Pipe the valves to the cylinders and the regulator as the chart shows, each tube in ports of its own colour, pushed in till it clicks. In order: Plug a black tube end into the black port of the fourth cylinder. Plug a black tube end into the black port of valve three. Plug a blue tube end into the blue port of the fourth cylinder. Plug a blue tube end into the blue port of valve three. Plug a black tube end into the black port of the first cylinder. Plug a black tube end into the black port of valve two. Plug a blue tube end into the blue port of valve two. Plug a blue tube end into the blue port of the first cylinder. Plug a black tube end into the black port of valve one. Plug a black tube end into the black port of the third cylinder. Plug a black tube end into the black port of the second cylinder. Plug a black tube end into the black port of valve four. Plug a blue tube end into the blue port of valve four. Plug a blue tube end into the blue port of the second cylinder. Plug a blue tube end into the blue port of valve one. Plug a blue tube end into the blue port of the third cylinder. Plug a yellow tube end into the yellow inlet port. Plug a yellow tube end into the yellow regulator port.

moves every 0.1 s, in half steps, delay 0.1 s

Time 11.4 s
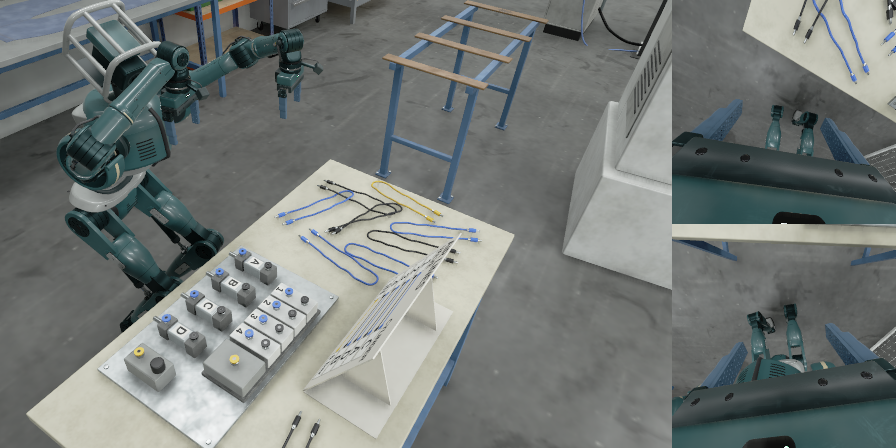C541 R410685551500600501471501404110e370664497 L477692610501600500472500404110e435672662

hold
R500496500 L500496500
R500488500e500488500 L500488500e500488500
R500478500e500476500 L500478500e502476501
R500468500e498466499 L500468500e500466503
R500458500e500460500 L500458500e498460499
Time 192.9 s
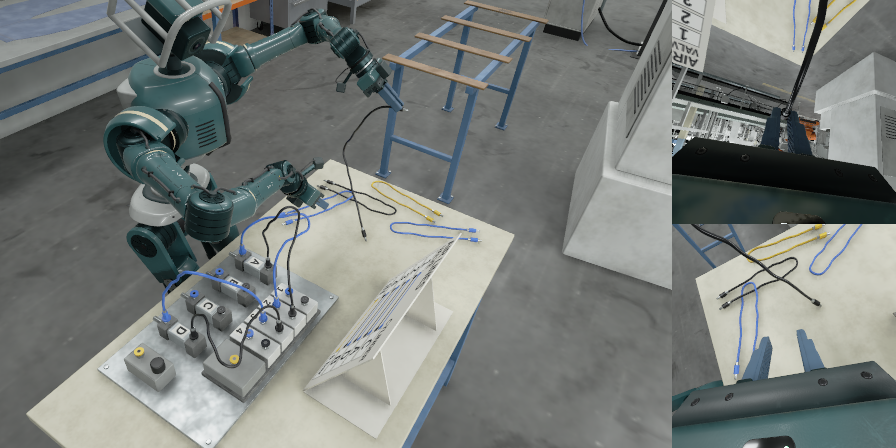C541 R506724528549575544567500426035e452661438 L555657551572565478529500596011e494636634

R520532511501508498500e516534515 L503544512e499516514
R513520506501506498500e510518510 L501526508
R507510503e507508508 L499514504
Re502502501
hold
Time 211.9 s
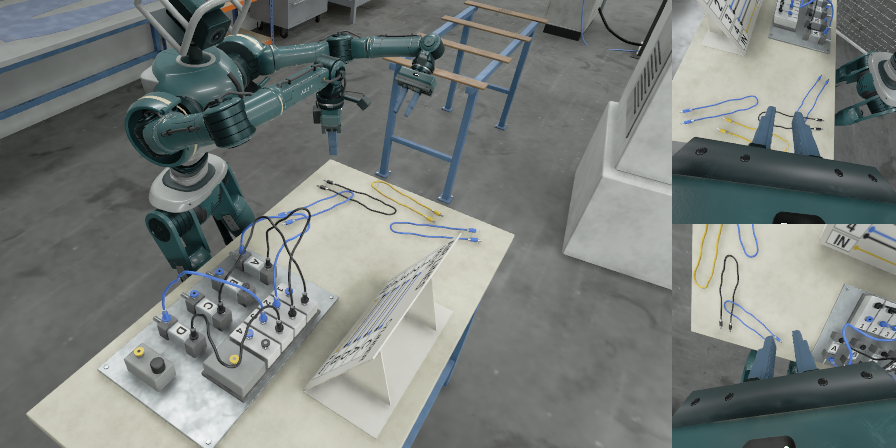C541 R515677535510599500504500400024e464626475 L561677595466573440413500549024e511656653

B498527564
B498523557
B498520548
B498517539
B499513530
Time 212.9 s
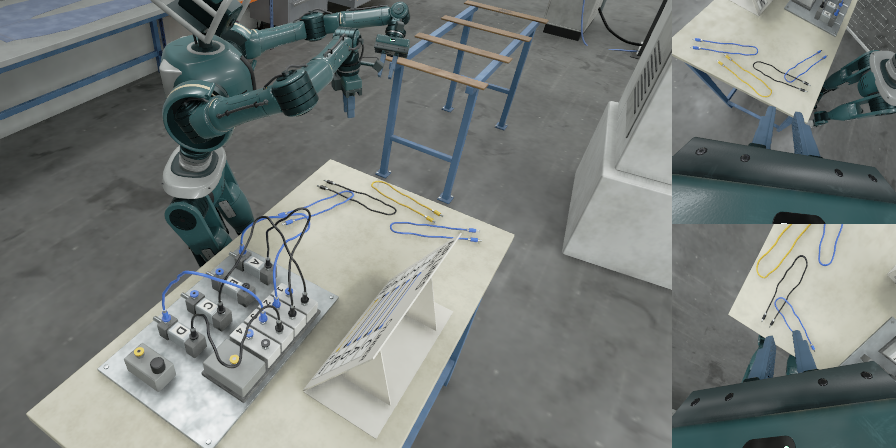C541 R522677575510599503528500404024e487626505 L553677644481573434404500527024e491656689

hold
R499500507498508509504 L500500500500500500504
R499500514494516521500
R498500524493526535500 L498500499
R498500532494534546500 L498500499
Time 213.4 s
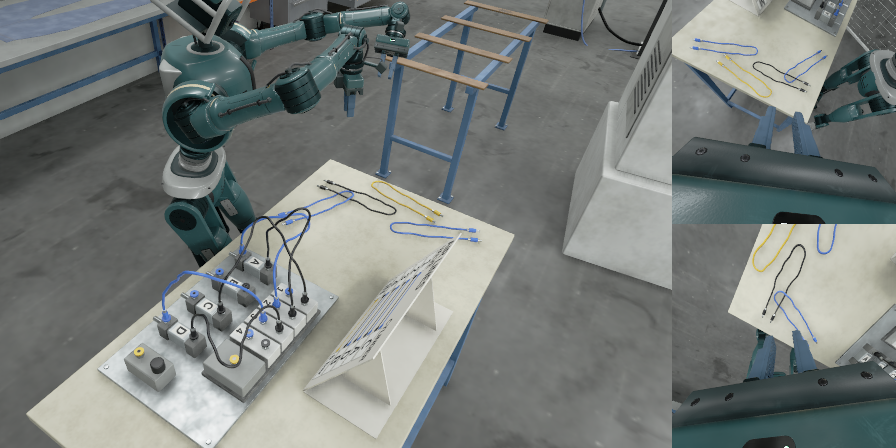C541 R522677578496600499516500401024e490626512 L553677644481573434404500527024e491656689

R498512534497538552500 L497500498
R498530534499540553500 L498498496
R499564530502536545500e530558539
R500594526504530539500e525570520
R501612521505524532500e523580513
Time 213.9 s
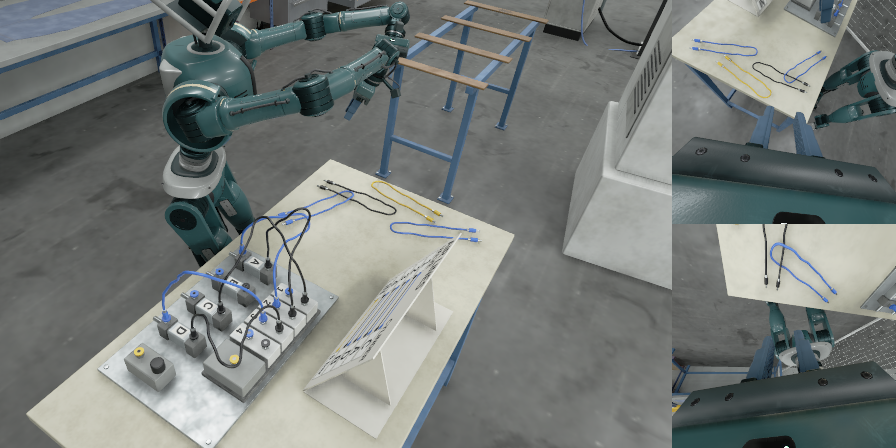C541 R522689586454588508483500401028e498640525 L552676644482573434404500527028e490656689

R502616520507522526500e521584512
R499620520507522526500e514592508
R499624520509522527500e509598515
R501628521512522527500e501602521
R499624520511522524500e496598527
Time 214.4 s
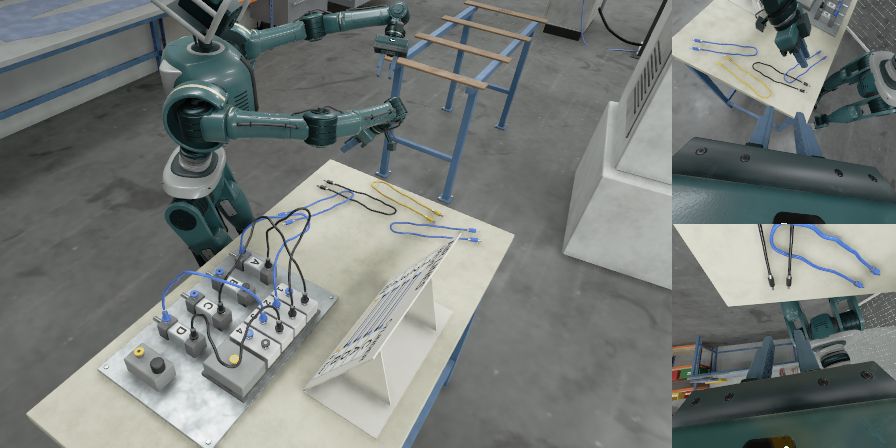C541 R521722592436572525463500407028e502666530 L552676644481573434404500527028e490656689

R496612517509516517500e491584534
R492592514505510509500
R490566510502506504500
R493542505
R498520503
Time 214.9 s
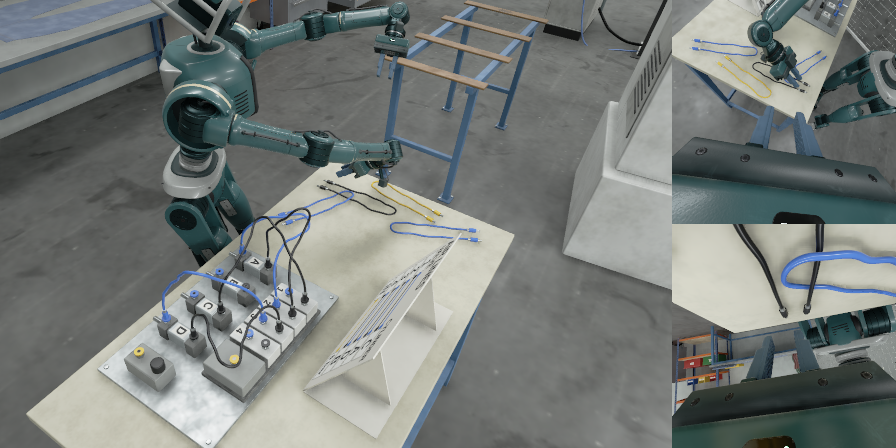C541 R519744595432564535455500411028e499682536 L552676644481573434404500527028e490656689

hold
R500500500500500500500
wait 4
L498500499
R498498499
hold
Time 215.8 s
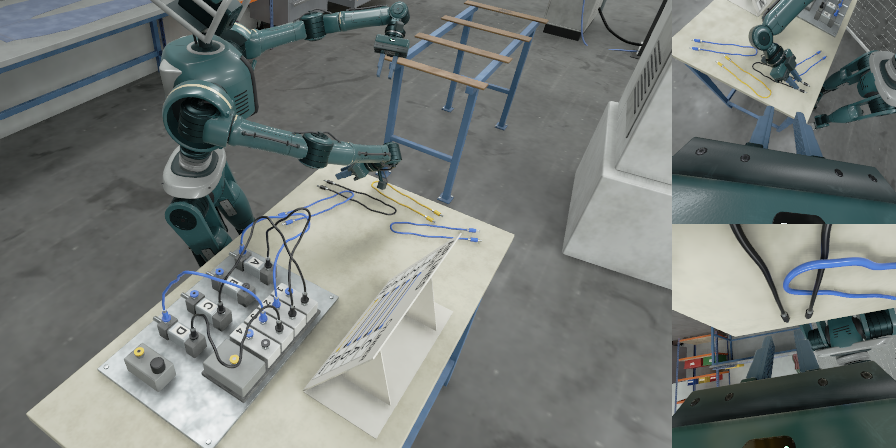C541 R519745595432564535455500411028e499682536 L552676644481573434404500527028e490656690

hold
hold
R490506503500498500500
R479514507500496500500
R468526511500496500500
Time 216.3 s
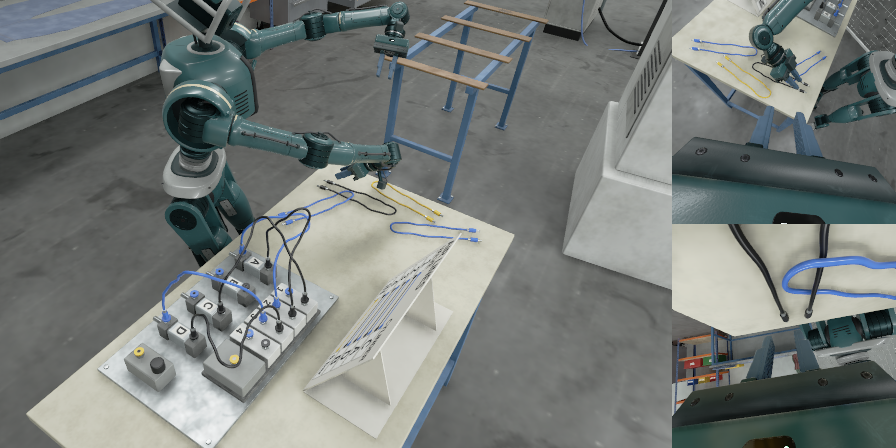C541 R517746595431564534456500410028e499683535 L552676644481573434404500527028e490656690

R464534513500496500500
R473536509500496500500
R486534504
R496526502
R500516500
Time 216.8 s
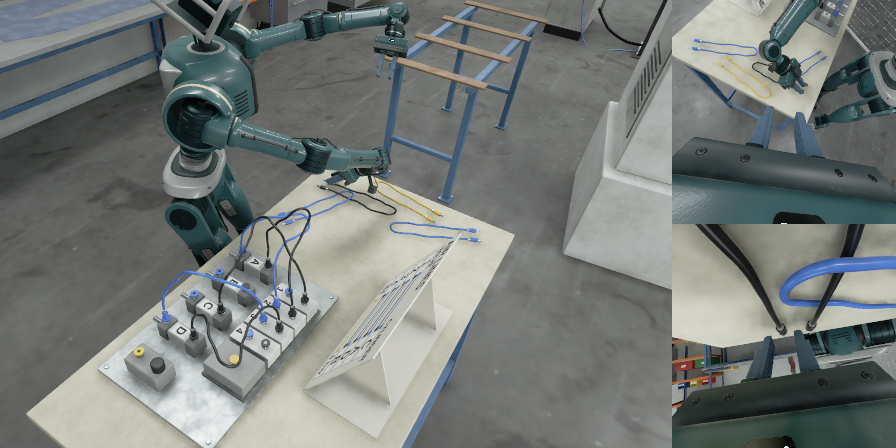C541 R511754598430564532458500409028e498688536 L552676644481573434404500527028e490656690

hold
hold
hold
R500500500500500500471
hold
hold
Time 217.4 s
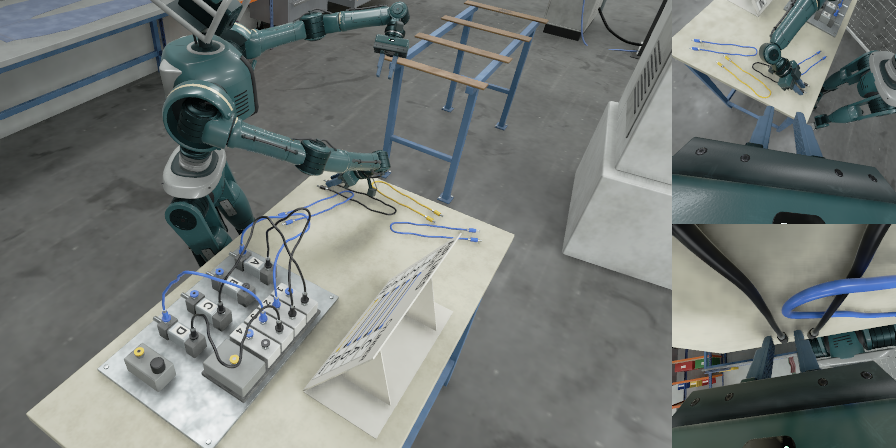C541 R511756598430564532458500409024e497688536 L552676644481573434404500527028e490656690

hold
hold
hold
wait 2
R500486500 L501500498500500500507
R502468497500502500500e509476479 L500500497
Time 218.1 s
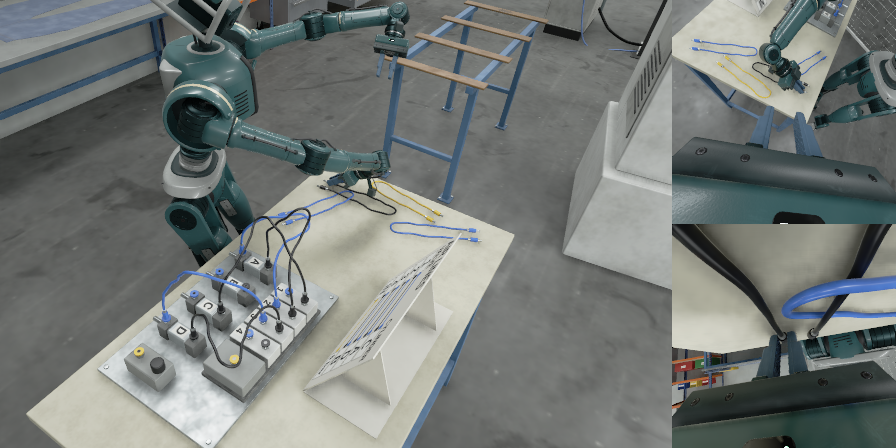C541 R511755598430564532458500409011e498688536 L552676644481573434404500527028e490656690

R516446490500508500500e513462467 L497504490501496498500
R529430480502516501500e512456450 L494508482503490500500
R547422466502528501500 L491514473503484500500
R559424455502536501500 L489520463503480500500
R570424448503542502500e494478424 L487522459503478500500
